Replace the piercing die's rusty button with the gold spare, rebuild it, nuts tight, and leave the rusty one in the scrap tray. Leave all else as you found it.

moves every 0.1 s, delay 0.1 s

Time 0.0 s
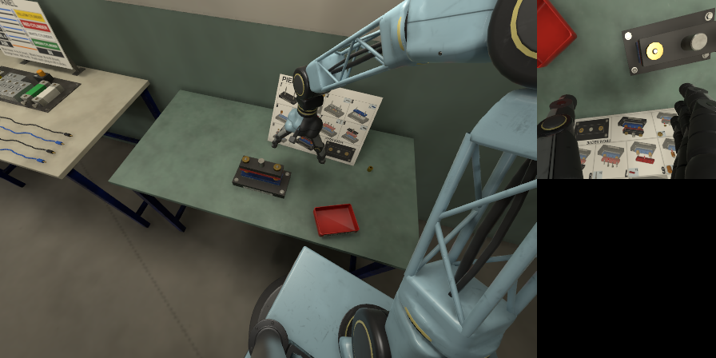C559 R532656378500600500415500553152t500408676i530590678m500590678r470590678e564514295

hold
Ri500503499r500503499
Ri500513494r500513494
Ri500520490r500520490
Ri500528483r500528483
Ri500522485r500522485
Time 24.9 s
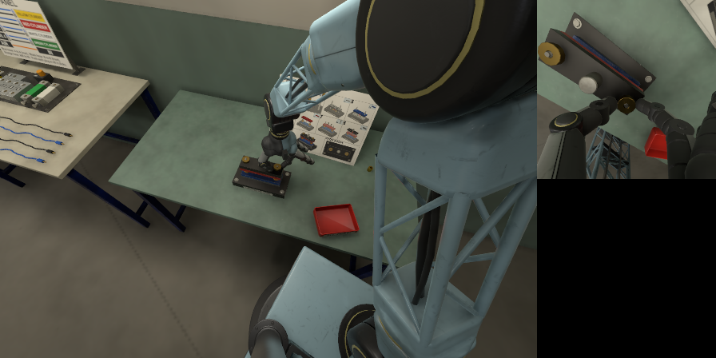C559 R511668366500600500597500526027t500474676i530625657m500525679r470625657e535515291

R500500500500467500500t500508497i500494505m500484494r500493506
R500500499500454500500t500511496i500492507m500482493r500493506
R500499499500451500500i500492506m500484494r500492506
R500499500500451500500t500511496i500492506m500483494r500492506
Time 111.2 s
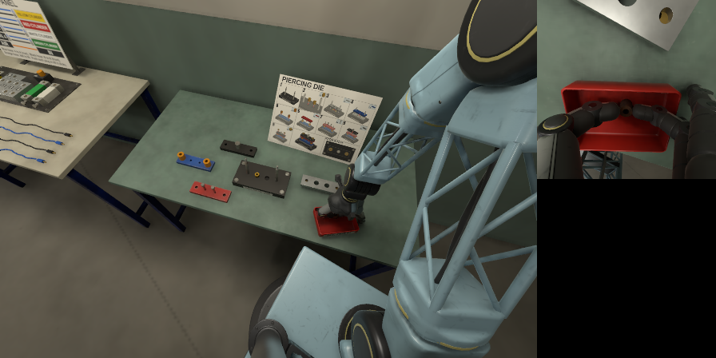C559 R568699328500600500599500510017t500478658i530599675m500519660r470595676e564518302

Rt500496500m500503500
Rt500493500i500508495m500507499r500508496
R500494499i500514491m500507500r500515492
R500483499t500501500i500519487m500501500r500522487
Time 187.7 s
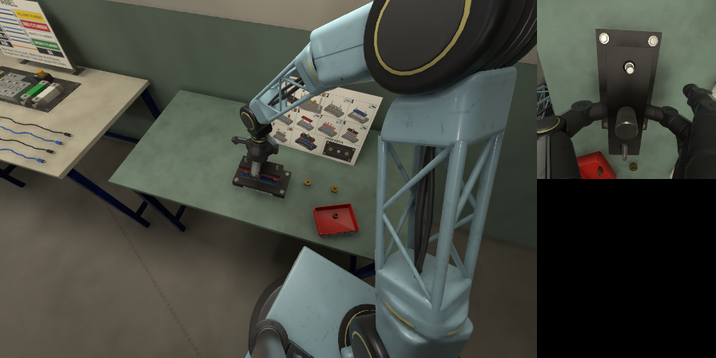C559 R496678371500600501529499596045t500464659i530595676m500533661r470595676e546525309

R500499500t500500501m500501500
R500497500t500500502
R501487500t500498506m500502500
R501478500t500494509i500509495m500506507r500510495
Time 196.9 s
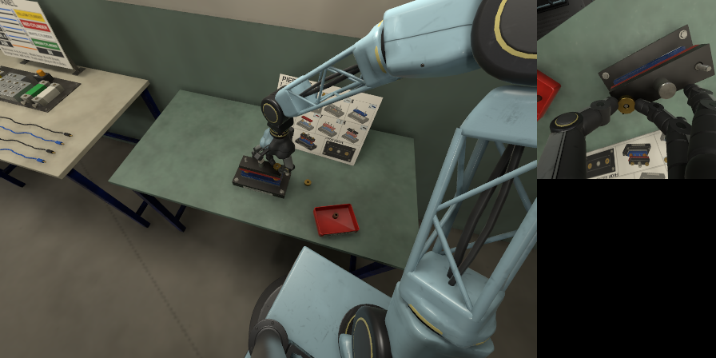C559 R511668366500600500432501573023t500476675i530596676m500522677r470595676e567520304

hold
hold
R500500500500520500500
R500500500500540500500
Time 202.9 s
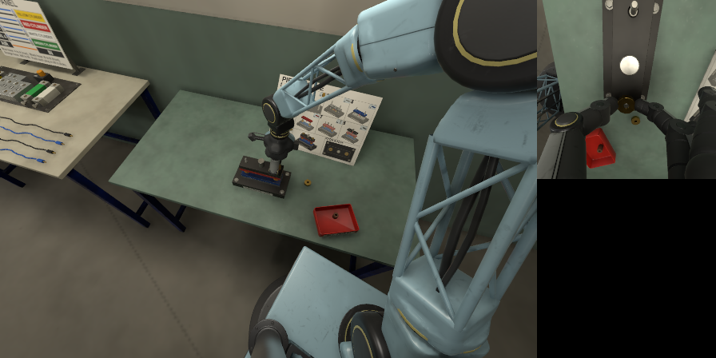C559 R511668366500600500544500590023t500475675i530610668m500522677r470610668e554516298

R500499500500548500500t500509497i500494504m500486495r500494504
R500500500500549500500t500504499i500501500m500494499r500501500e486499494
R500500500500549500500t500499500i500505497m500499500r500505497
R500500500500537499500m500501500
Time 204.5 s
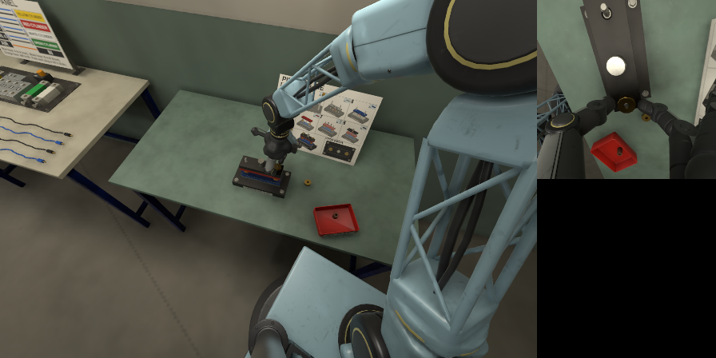C559 R511668366500600500543500590035t500470675i530623658m500528677r470623659e553516297

R500500500500451500500i500501499r500501499
R501499500500452500500e522505510
R501500500500452500500t500503501m500496500
R501500500500452500500t500504501m500494500
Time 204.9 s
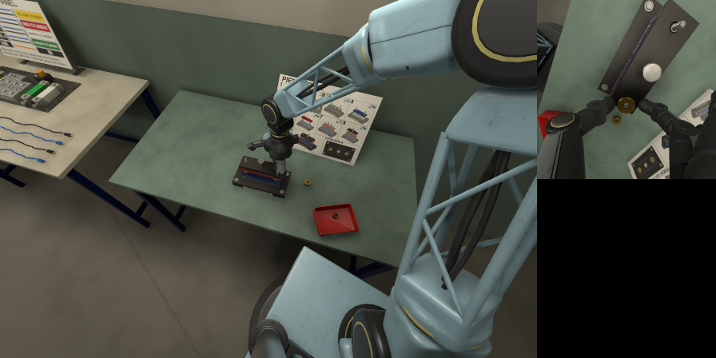C559 R511668367500600500472500596036t500470675i530624657m500529678r470622659e561518301

R500500499500460500500t500504500
R500500500500478500500t500506500m500495500
R500500500499501500500t500504499i500499501m500495499r500502498
R500500500499526500500t500507498i500495504m500489496r500499500
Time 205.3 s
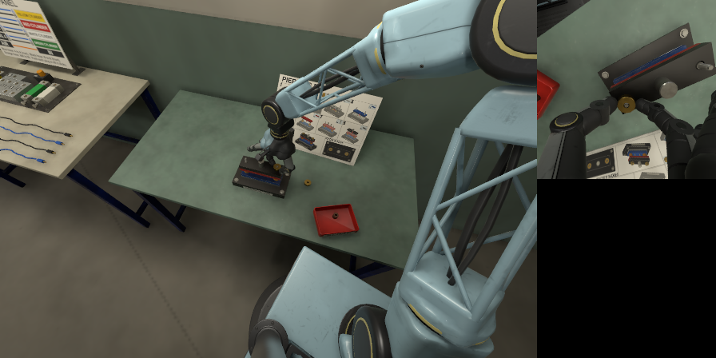C559 R511668366500600500432500573026t500474676i530624657m500524679r470622659e567520304

R500500500500543500500t500510496i500493506m500483493r500495504
R500500500500549500500t500511496i500492506m500482493r500493506
R500500500500549500500t500512496i500492506r500494505
R500499500500548500500i500492506r500495503
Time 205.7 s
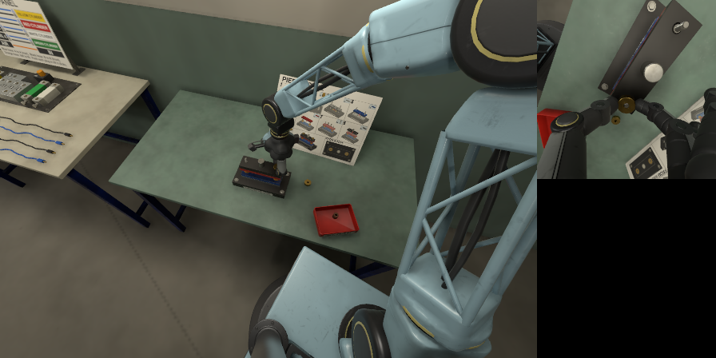C559 R511668366500600499496501600023t500475676i530616664m500522677r470614666e559518301

R500499500500548500500i500492505r500495503
R500500500500549500500i500492505e484497493
R500499500500549499500i500492505r500502499
R500499500500548499500t500508497i500496503m500488496r500503498
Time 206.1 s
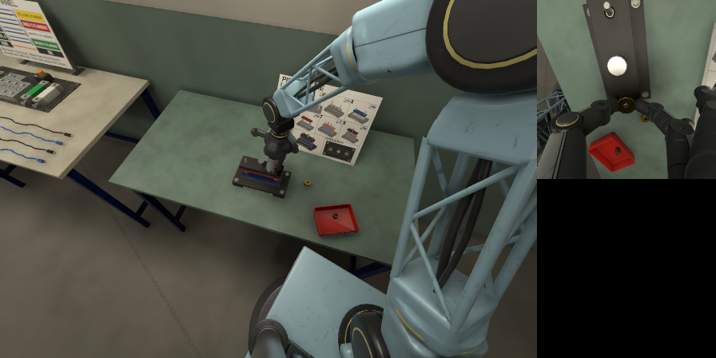C559 R511668366500600500557501582023t500476676i530607670m500522677r470603673e553516298

R500500500500548500500t500502499i500502499m500496499r500502499
R500499500500546500500t500499500i500505497m500501500
R500499500500516500500
R500500500501477500500t500499500m500501500
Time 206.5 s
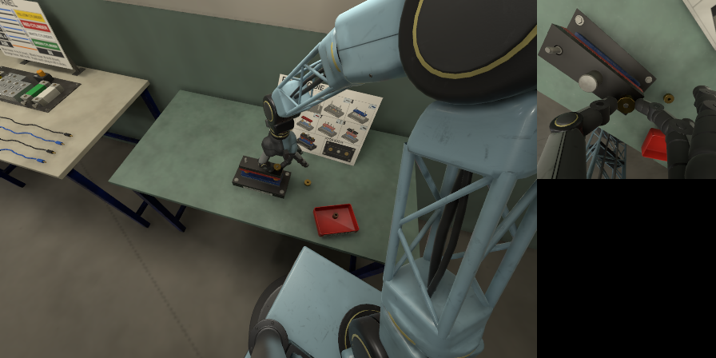C559 R511668367500600500594500533027t500474676i530608669m500524678r470605672e546515295

R501500500501456500500
R500500499500451500500t500496500i500501499m500502500r500501499e519503508
R500500500500451500500t500496500m500504500
R501500500500451500500
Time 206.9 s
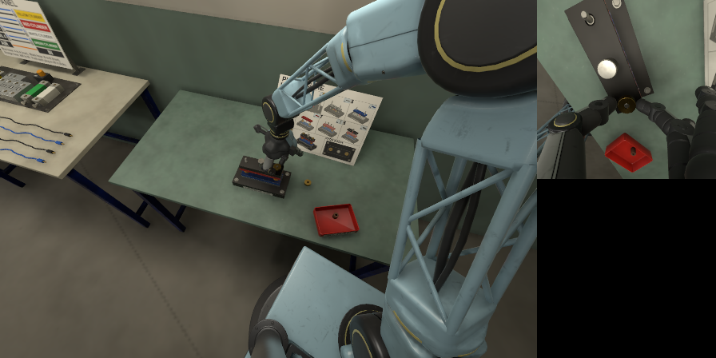C559 R511668366500600500552500586031t500471676i530609668m500526678r470603673e553516298

R500499500500451500500i500506496r500509494
R500499500500451500500i500510493r500511493
R501500500500452500500t500501500i500514489r500516488
R500500499500452500500t500504500i500510492m500496500r500518486
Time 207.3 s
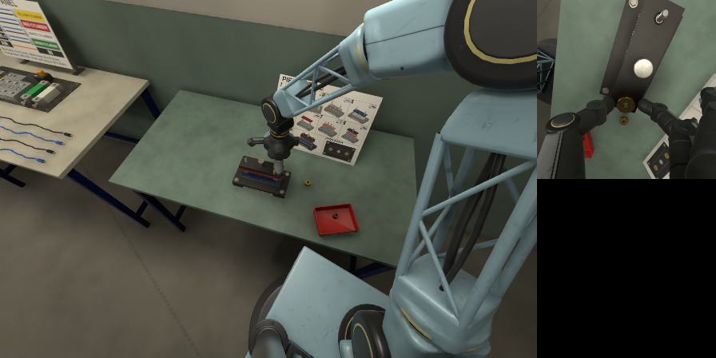C559 R511668367500600500481500598036t500469676i530619662m500528678r470611668e560518301

R500500500500452501500t500505500m500495500e523507510
R500500500500459500500t500505500m500495500
R501500500500478500500t500505500m500495500
R499500499500502500500t500503499i500499501m500496499r500501499
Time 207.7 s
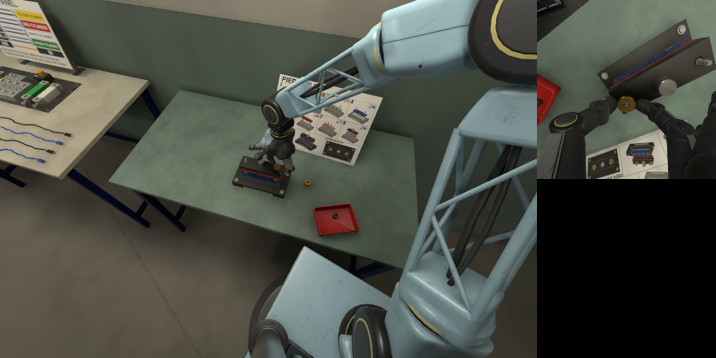C559 R511668366500600500432500573026t500474676i530625657m500524678r470624658e567520304

R500500500500526500500t500506498i500496504m500490497r500498502
R500500500499542500500t500510496i500493506m500484494r500493506
R500500500499549500500t500511496i500491507m500483493r500491508
R500500500500549500500t500512496i500490507m500483494r500491507
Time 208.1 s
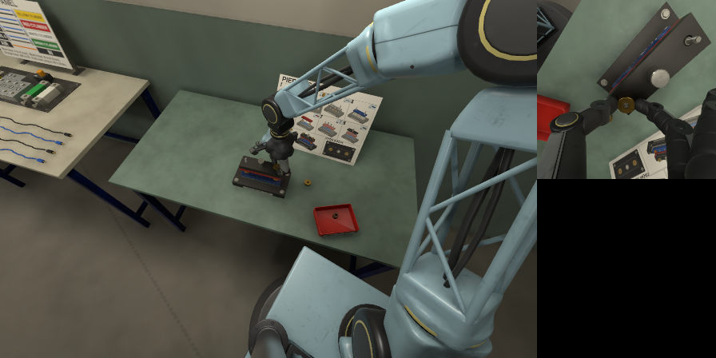C559 R511668367500600500469500595023t500475676i530619662m500522678r470620661e563519302

R500499500500549500500i500494505r500492506
R500499500500549500500i500498502r500494504e484496493
R500500500500548500500
R500500500500548500500
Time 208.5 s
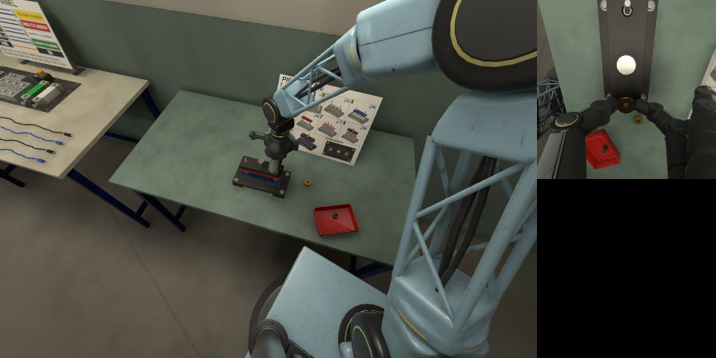C559 R511668366500600500541500591023t500475675i530609670m500521677r470607671e555517299

R500499500500548499500t500508497m500488496r500502499
R500499500500548499500t500502499m500496499
R500500500500546500500t500499500m500501500r500503498
R500500500500516500500
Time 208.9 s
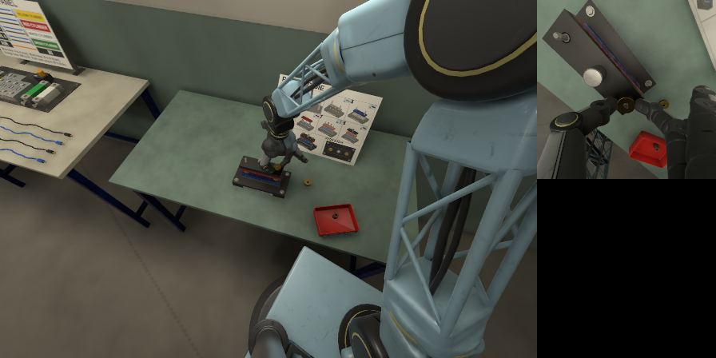C559 R511668366500600500591500542024t500474676i530607671m500522678r470607671e547515296

R500500500500478500500t500499500
R500500500501456500500t500499500m500500499
R500500500501451500500t500496500m500503500e520503507
R500499499500450500500t500496500m500504500
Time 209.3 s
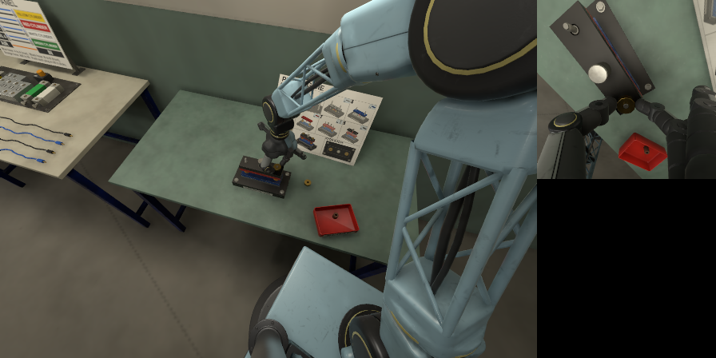C559 R511668367500600500573500568028t500473676i530607671m500524678r470607671e548516296

R501499500500451500500t500497500m500503500
R500499500500452500500i500508494m500502500r500508495
R500500499500452500500i500506495r500511492
R500500500499452500500i500512491r500512490
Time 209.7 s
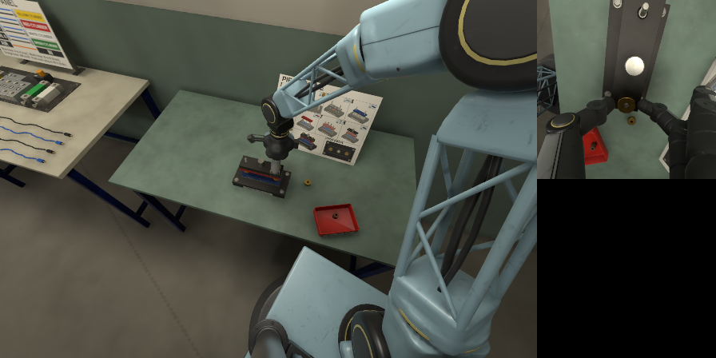C559 R511668367500600501509499600035t500469676i530609670m500528678r470611668e557517299

R501500500499452500500t500504500i500516487m500497500r500511490
R500500500500452501500t500505500m500496500
R500500500500459501500m500496500
R500500500500478500500t500505500m500496500
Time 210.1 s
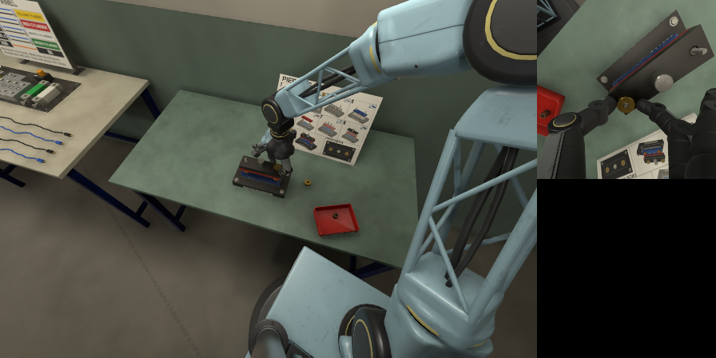C559 R511668366500600500441500581029t500473676i530621661m500525678r470619662e565519303

R500500500500494500500t500501500m500499500
Rt500505499i500501499m500493498r500504497
Rt500509497i500497502m500487495r500499500
R500500500500508500500t500511496i500493505m500483494r500495504
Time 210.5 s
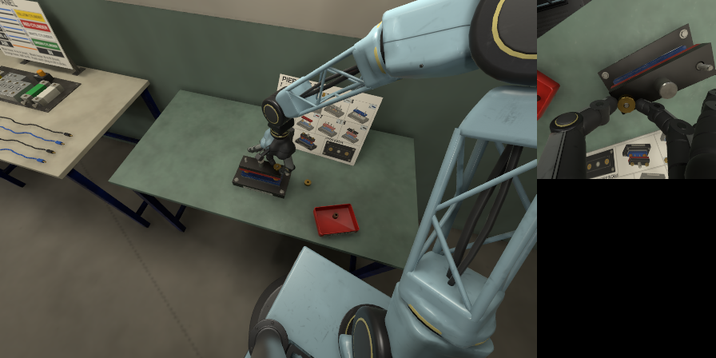C559 R511668366500600500432500573025t500474676i530621661m500523678r470620661e567520304

R500500500500526500500i500493506r500492506
R500500500500542500500t500511496i500495503r500492506e485495494
R500499500500548500500i500498501m500484495r500492505
R500500500500549500500i500497502r500492505
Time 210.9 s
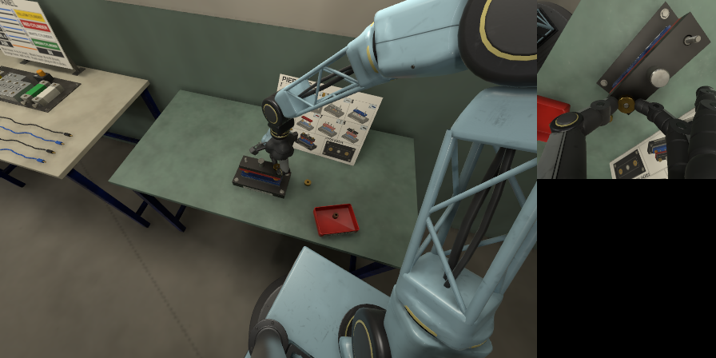C559 R511668367500600500469500595023t500475675i530610669m500522677r470612667e563519302

R500500500500548500500i500493504r500492505
R500499500500548500500r500492505
R500500500500548500500
R500500500500549500500i500495502r500496502
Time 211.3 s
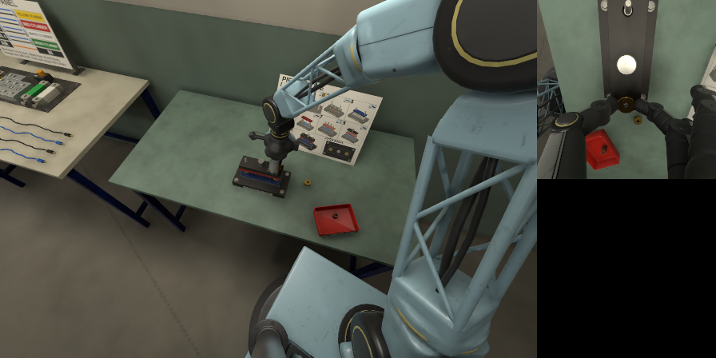C559 R511668366500600500540500591023t500475675i530603673m500522677r470602673e555516299

R500500500500549500500t500508497i500497501m500489496r500499500
R500500500499548500500t500502499i500501500m500497499r500501499
R500500500499545499500t500499500i500503499m500501500r500503499e487499496
R500500500500516499500r500502499
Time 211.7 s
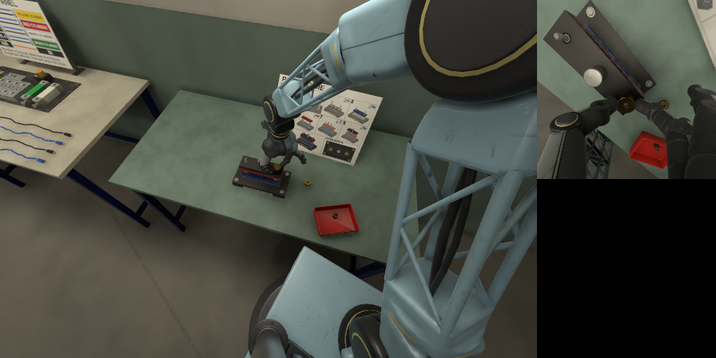C559 R511668366500600500594500534025t500474675i530603673m500523678r470602673e546515295

R500500500501478500500t500499500
R501500500500456500500m500500499
R500500500500450500500t500496500m500503500
R500500500500451500500t500496500m500503500
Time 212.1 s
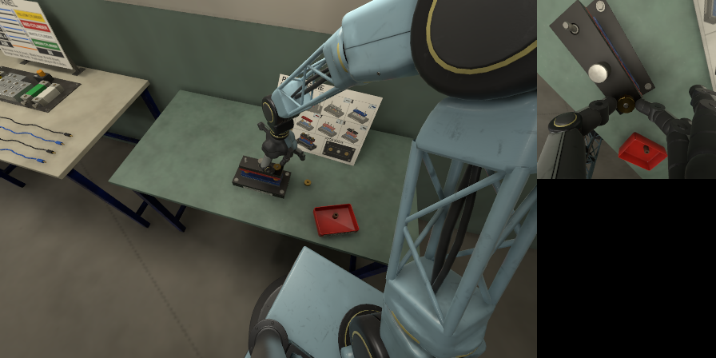C559 R511668367500600500566500575029t500472676i530603673m500525677r470602673e551516297

R500499499500451501500t500497500i500502499m500503500r500502499
R500499500500451501500i500511492m500502500r500512493
R501500500500452500500i500514491r500516489
R501500500500452500500i500518486m500501501r500518487
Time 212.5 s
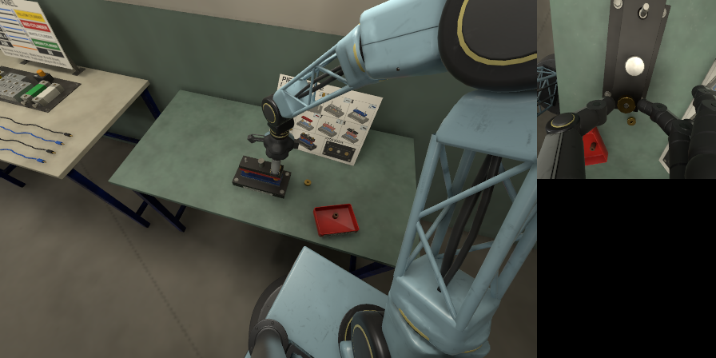C559 R511668367500600500508500600034t500470676i530608669m500527677r470610669e556517299

R500500500500452500500t500504500i500513490m500497501r500511490
R500500500500452500500t500505500m500496500e522507510
R500500500500459500500m500495500
R501500500500478500500t500505500m500495500
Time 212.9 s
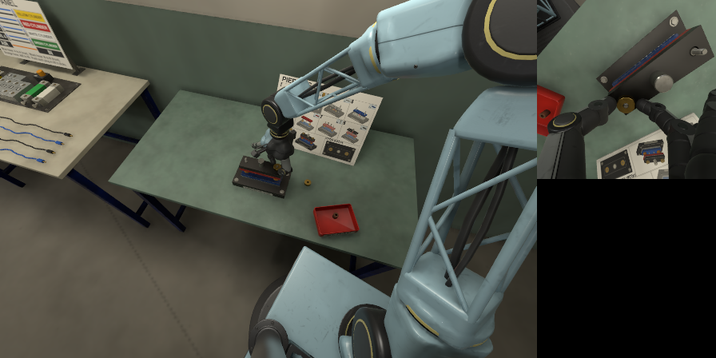C559 R511668366500600500436500577028t500473676i530624658m500524678r470619662e567520304

R500500500500501500500t500501500m500498500
R499500499500526500500t500504498i500499501m500493497r500504497
R500500500500543500500t500508497i500495505m500486495r500499500
R500500500500549500500t500511496i500491508m500484494r500495504
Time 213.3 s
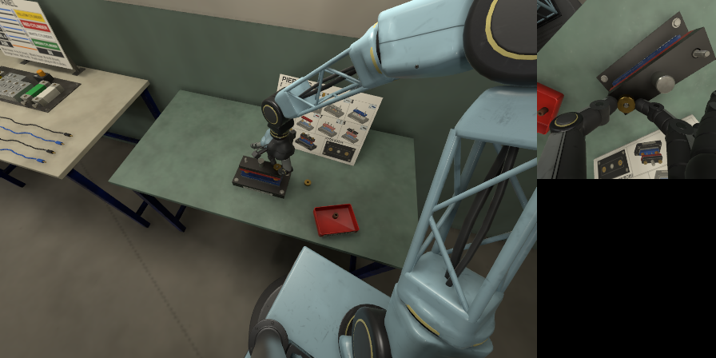C559 R511668366500600500460500592024t500475675i530623659m500522678r470620661e563519302

R500500500500549500500i500492507r500492506
R500499500500548500500t500511496i500492506m500484494r500492506
R500499500500548500500t500511497i500492506r500492505
R500499500500549500500i500494504r500492505
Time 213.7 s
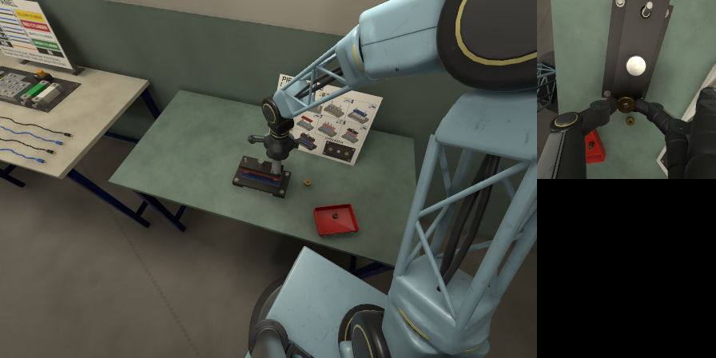C559 R511668367500600500532500595023t500475675i530610669m500521677r470611668e554517299

R500499500500549500500r500492505
R500499500500548500500t500508498m500489497r500495503e486498494
R500499500500548500500t500502499m500497499r500502499
R500500500500546500500t500499500i500500501m500500499r500505497
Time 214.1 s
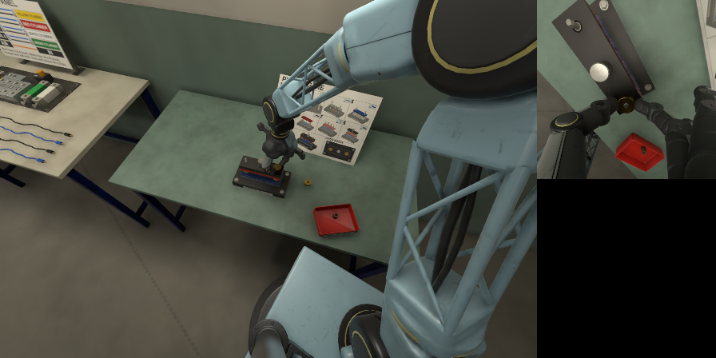C559 R511668366500600500587500549024t500475676i530608670m500522678r470604672e548515296

R499500500500516500500m500501500
R500500500500477500500t500499500i500501500
R501500500500455500500m500499500
R500500500500451500500t500496500m500502500
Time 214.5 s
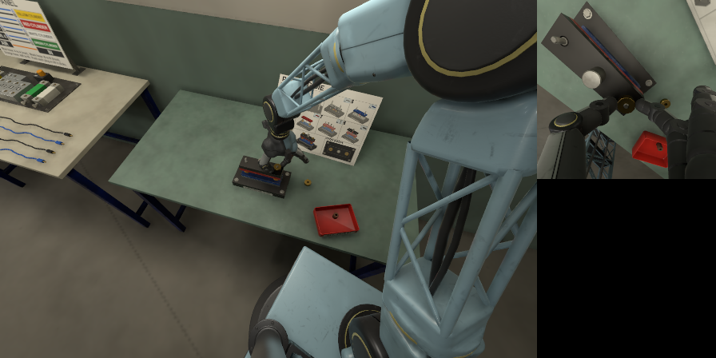C559 R511668367500600500579500562028t500473676i530608670m500524678r470609669e549516296

R500500500500451500500m500503499
R500499499500451500500
R500499499500451500500i500507495m500502500r500507495
R500500500500452500500i500511492m500502501r500511492e522504508
